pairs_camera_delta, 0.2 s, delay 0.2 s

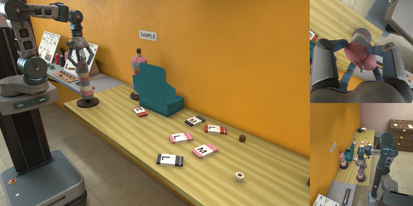R -433 -235 1332, 1 90 44, -50 -38 78, 108, tips 0 -62 157, 34 0 155, 0 65 158, -35 0 155. Base. Camera 634, -1 -90 -44

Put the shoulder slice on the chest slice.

position x=+0 y=+1 z=+1 grip=+10 thumb thumb_x=+0 thumb_y=-6 thumb_z=+0 index index_x=+6 index_y=+0 index_z=+0 middle middle_x=+0 middle_y=+6 middle_z=+0 ring ring_x=-6 ring_y=+0 ring_z=+0 | base forward=+0 left=+0 turn_left=+0.0
